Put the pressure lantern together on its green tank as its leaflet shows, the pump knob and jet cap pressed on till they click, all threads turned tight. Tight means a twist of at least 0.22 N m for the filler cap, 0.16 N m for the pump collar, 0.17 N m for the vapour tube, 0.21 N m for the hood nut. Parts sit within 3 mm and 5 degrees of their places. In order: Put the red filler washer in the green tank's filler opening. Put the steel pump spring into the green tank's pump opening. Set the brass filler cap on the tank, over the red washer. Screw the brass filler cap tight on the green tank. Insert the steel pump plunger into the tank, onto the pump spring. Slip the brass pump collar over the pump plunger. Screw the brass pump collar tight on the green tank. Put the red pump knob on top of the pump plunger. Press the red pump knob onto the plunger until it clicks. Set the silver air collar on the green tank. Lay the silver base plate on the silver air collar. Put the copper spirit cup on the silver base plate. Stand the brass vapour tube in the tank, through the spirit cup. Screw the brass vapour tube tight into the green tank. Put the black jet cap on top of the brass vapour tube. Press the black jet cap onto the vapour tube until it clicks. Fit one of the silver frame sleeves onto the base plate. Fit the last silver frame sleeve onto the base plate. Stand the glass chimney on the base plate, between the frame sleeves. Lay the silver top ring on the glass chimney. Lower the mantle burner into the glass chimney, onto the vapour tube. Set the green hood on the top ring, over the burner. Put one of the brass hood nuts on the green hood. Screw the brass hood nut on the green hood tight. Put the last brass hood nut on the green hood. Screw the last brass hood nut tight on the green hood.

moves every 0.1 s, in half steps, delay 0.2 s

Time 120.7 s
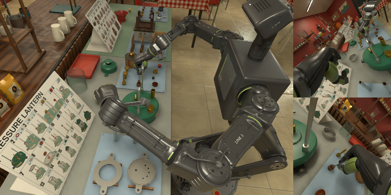C545 R495677478493600499400493494000t515535624i517551625m506545563r490542556l478542551e570630541 L471639382488593536529538412028t516483607i516424608m506456574r490460566l479461559e544621307

R519462486500498500500
R532464475500494500500
R541466468502492500500
R549466462502492500500e492478497
R550466456500492500500
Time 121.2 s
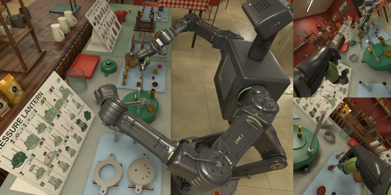C545 R498668475493600499401493493000t515535624i517551625m506545563r490542556l478542551e569627541 L471639382488593536529538412028t516483607i516424608m506456574r490460566l479461559e544621307

R548464452502492498500
R540464446502492498500
R531464441500492498500
R521464438500492498500
R513464435502490500500
